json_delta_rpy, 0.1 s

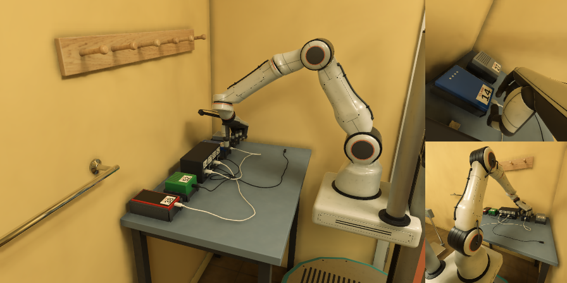R 626 -133 47, 0 -2 -100, 3 -100 2, 11, tips 25 44 154, 25 90 157, 9 62 96, -15 60 84, -31 58 75. Base. Camera 70 1157 620, 42 -83 -36, -90 -45 -2

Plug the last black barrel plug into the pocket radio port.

{"arm": {"position": {"x": -10.9, "y": -0.4, "z": 6.3}, "rotation": {"roll": 0.5, "pitch": -0.1, "yaw": 1.0}, "grip": 0.07, "middle": {"middle_x": 0.0, "middle_y": 0.6, "middle_z": 3.3}, "little": {"little_x": 0.2, "little_y": -1.9, "little_z": 4.5}}}
